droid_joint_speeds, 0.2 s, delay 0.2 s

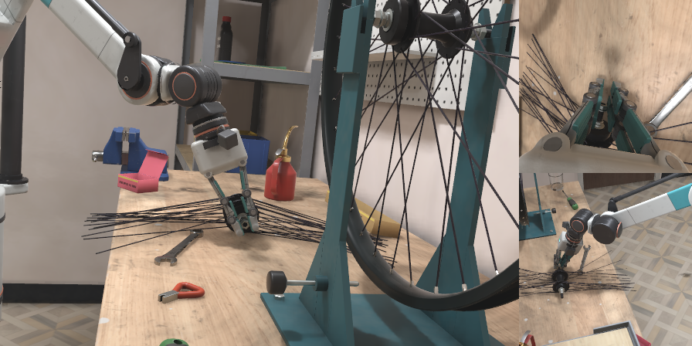R joints -7 35 124 4 64 -122, 792 114 42, 43 12 -90, -69 -59 -41, 14. Torso joints 18. Camera 1302 -673 275, -52 84 -15, 84 54 10

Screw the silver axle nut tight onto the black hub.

[-0.20, 0.77, -0.59, -0.62, 1.18, -0.05, 1.00, 0.000]
